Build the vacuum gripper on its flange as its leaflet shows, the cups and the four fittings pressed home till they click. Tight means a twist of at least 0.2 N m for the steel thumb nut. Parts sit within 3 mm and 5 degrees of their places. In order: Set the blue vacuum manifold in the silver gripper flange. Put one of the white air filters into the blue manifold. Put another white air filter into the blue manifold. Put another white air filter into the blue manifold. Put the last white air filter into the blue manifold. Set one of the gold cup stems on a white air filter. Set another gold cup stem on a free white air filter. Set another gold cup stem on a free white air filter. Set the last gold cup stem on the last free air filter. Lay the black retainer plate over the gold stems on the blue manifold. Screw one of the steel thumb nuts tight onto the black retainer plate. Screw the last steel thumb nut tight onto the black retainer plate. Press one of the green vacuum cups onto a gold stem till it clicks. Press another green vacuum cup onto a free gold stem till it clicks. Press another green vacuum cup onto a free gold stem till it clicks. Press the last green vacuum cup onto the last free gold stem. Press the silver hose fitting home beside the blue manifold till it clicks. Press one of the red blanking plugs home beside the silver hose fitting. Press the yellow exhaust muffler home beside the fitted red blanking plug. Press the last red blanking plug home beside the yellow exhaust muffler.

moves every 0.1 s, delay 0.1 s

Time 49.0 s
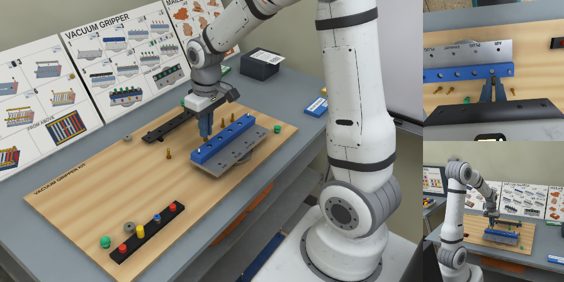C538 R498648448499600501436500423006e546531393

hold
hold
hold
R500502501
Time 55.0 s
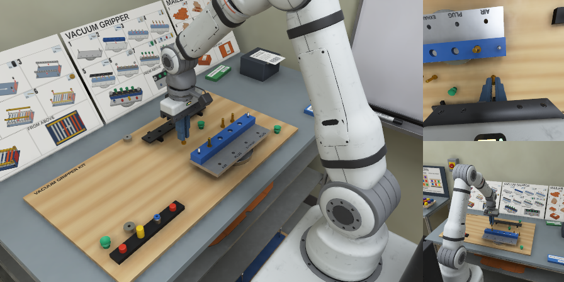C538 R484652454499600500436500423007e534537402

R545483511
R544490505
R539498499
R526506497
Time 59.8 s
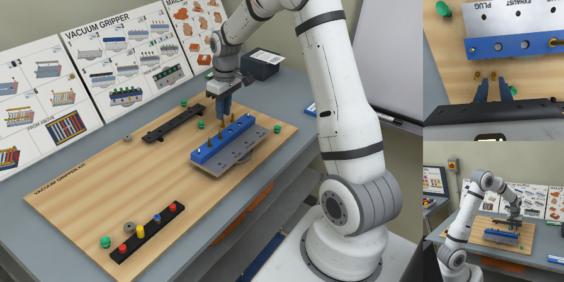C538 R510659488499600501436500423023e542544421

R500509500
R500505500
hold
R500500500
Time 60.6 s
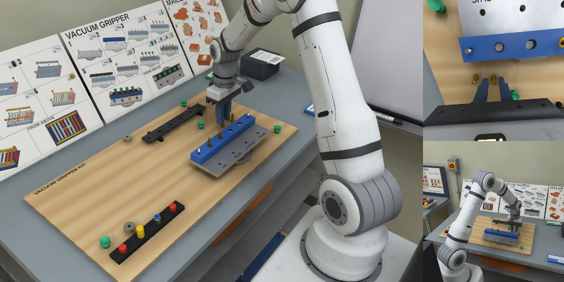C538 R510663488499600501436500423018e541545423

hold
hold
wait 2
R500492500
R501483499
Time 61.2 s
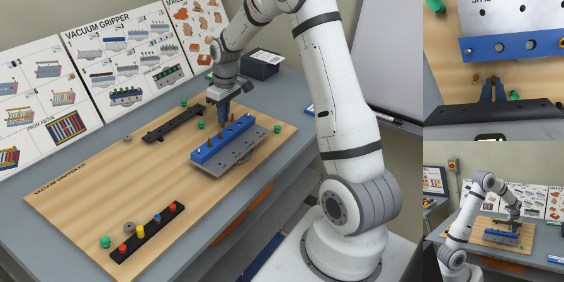C538 R510663488499600501436500423007e541545423

R503471496
R507464492
R514466483
R520474474
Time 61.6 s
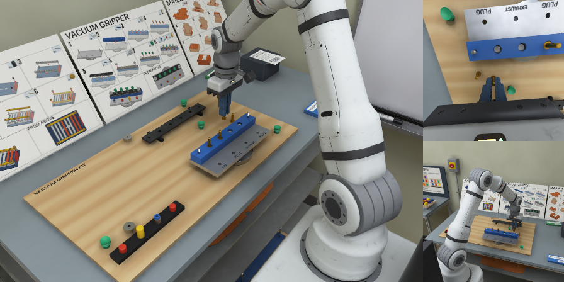C538 R511653486499600501436500423007e544541418

R524487470
R522496472
R515505481
R507508491
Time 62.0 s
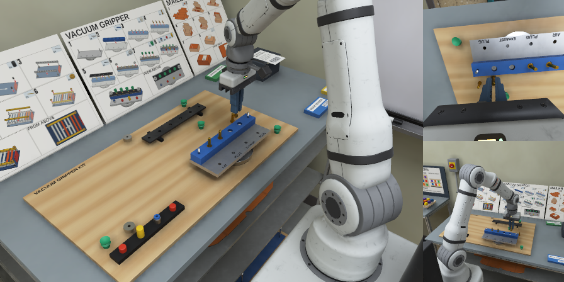C538 R520647476499600501436500423007e551534406

R502507498
hold
hold
hold
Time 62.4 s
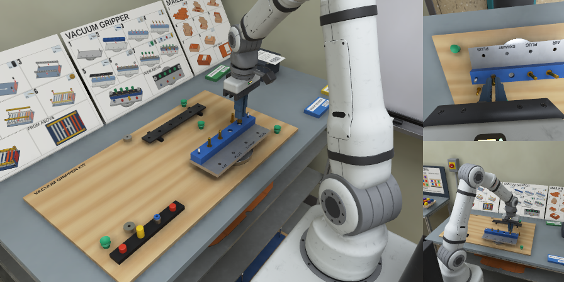C538 R522649473499600501436500423007e551534406

hold
R500502500
R500503500
R500504500
R500504500
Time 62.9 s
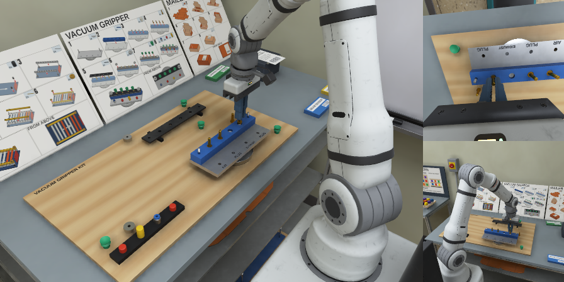C538 R522650473499600501436500423007e551534406

R500504500
R500503500
R500502500
R500502500
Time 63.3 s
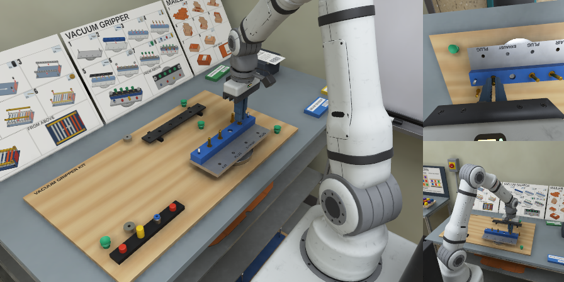C538 R522651474499600501436500423007e551534407

hold
hold
hold
R500500500500500500512
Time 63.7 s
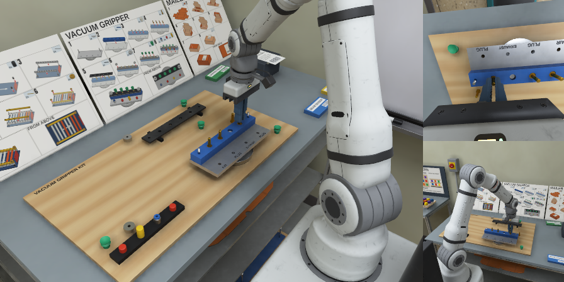C538 R522652474499600501436500423007e550534408

hold
hold
hold
hold
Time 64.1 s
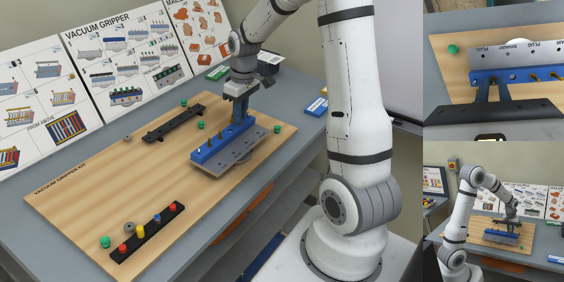C538 R522652474499600501436500423019e550535408

hold
R500492500
R500485502500500500503
R498484514
R495491528
R493501539
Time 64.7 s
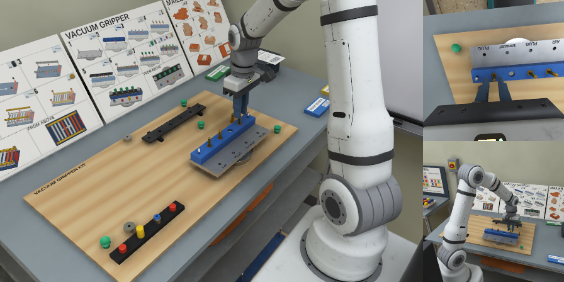C538 R521647475499600501436500423020e551534407

R493509541
R494518536
R495523529
R497521516
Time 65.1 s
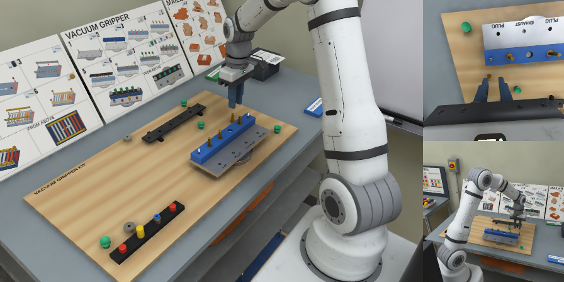C538 R519650491499600500436500423022e548541419

R499515506
R500507501
hold
R500500500
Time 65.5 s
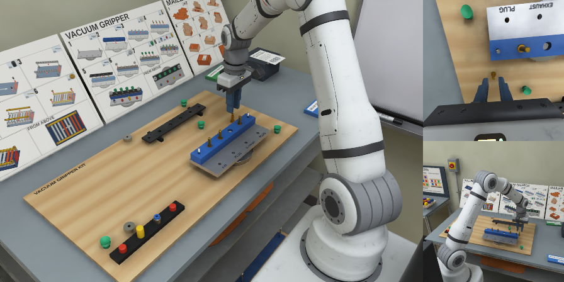C538 R518657495499600500436500423022e546545424

hold
hold
R500505500
R500511499
R500515499
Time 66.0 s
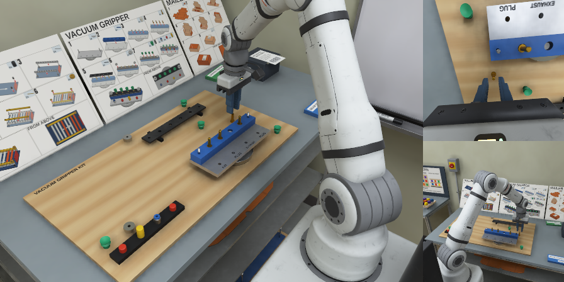C538 R518658495499600501436500423022e546545424

R500513500
R500509500
R500505500
hold
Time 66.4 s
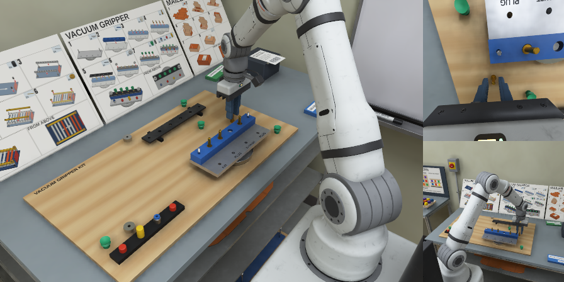C538 R518663495499600500436500423022e545547427

hold
R500500500500500500478
hold
hold
hold
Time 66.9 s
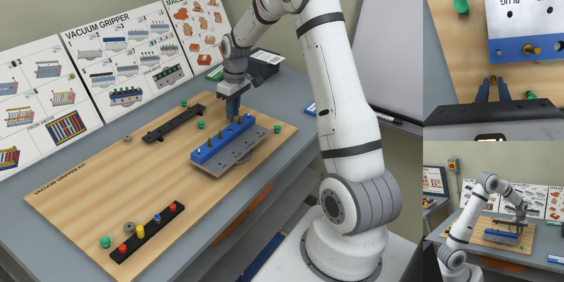C538 R518663495499600501436500423014e545547427

hold
hold
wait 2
R500492498
R499484495
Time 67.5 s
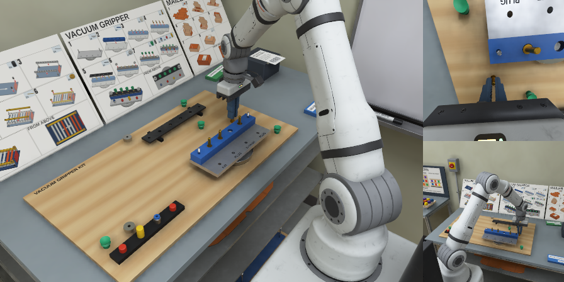C538 R518663495499600500436500423007e545547427

R496475485
R493471475
R490470468
R489472464
